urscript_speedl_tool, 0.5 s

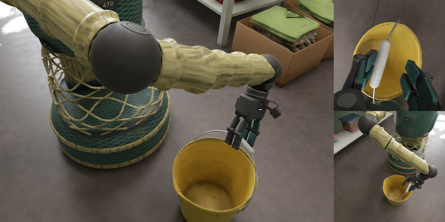R 229 676 518, -22 87 -44, -80 -42 -43, 58. Camera 1044, 0 72 69, 100 0 0

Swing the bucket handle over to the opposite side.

speedl(in_tool([0.000, 0.048, 0.002, 0.20, -0.01, 0.06]), a=5)
rq_move(198)
